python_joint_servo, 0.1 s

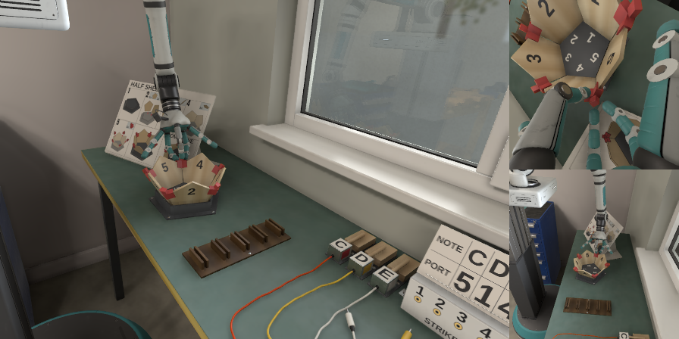R joints -24 74 97 -48 35 -2, 460 63 102, -5 -50 -87, 28 82 -49, 29, tips 0 -22 147, 113 -36 129, 13 18 147, -13 18 147, -111 -36 131. Torso joints 986. Base. Camera 50 -834 486, 58 71 -40, 79 -60 7
arm.servo_j([-0.426, 1.288, 1.696, -0.843, 0.617, -0.043])
arm.gripper.move(0.029)
arm.move_thumb(0.000, -0.022, 0.147)
arm.move_index(0.113, -0.036, 0.129)
arm.move_middle(0.013, 0.018, 0.147)
arm.move_ring(-0.013, 0.018, 0.147)
arm.move_little(-0.111, -0.036, 0.131)
torso.move(0.986)
base.move(0.000, 0.000, 0.000)

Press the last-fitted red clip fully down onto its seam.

arm.servo_j([-0.391, 1.198, 1.788, -0.799, 0.578, -0.037])
arm.move_thumb(0.000, -0.023, 0.147)
arm.move_index(0.112, -0.036, 0.130)
arm.move_little(-0.113, -0.036, 0.129)
